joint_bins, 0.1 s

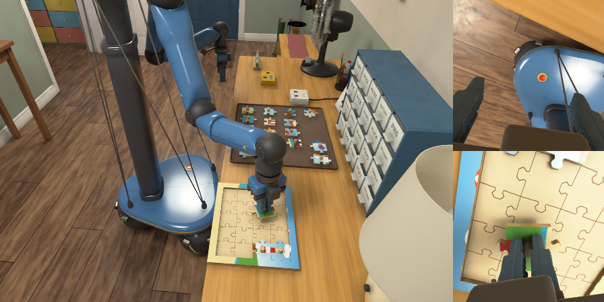R joints 60 19 89 0 -108 13, 315 -619 56, 0 0 -100, -96 -29 0, 11. L joints 10 -21 132 0 -111 -10, 290 250 53, 0 0 -100, 0 -100 0, 94. Torso joints 625. Base. Camera 131 -1174 750, 10 76 -64, 99 -13 0

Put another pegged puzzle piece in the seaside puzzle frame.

138 136 116 128 133 131 0 128 128 128 128 128 128 255 128 128 128 128
